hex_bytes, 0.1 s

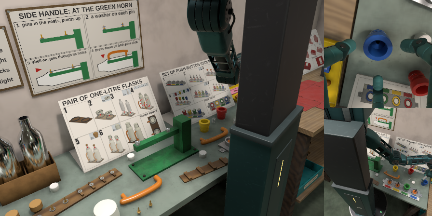R 441 565 1198, 0 100 -1, -91 0 -42, 75, tips 0 -45 153, 40 23 152, -40 23 152. Base. Camera 1391, -2 44 90, 100 5 0

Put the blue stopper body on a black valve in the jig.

8008008008008008007D4800800800800800800800800800800800800
